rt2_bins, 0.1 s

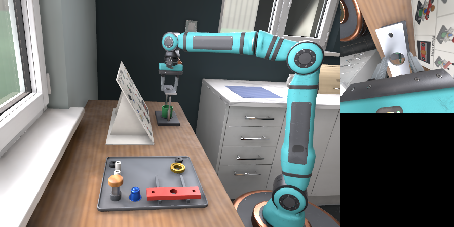R 582 -359 166, 0 0 -100, 100 -2 0, 53. Camera 784 800 473, -17 -92 -35, -98 16 8

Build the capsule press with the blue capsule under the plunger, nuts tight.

0 128 128 125 128 128 128 154
